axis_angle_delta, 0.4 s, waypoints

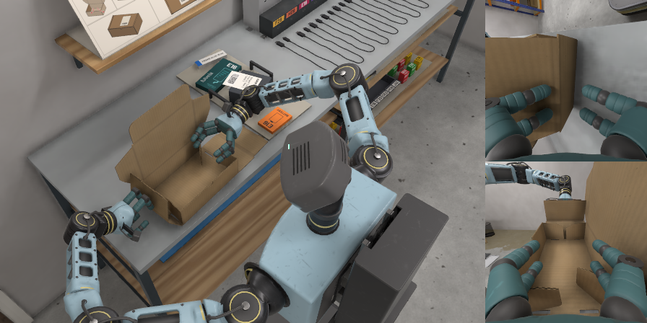R 513 -106 93, 0 98 -18, 100 1 0, 76, tips 19 -46 131, 19 46 131, -19 47 131, -19 -46 131. L 508 143 59, 0 -81 -59, -1 59 -81, 37, tips 18 27 111, 19 -26 110, -19 -26 110, -19 27 111. Base. Camera -169 466 1122, 43 -46 -78, -76 -65 -3

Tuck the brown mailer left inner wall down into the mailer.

right position: 0.0 0.0 -0.6; rotation: 0.71 0.66 0.23 0.7; gripper: 7.5; thumb: 0.0 0.1 0.0; index: 0.0 0.0 0.0; middle: 0.0 -0.2 0.0; ring: 0.0 0.0 0.0
left position: 0.1 -6.4 0.7; rotation: 1.00 -0.01 0.02 13.7; gripper: 3.7; thumb: 0.1 -0.1 -0.1; index: 0.0 0.0 0.0; middle: 0.0 0.0 0.0; ring: 0.0 0.1 0.0
base: 0.0 0.0 0.0
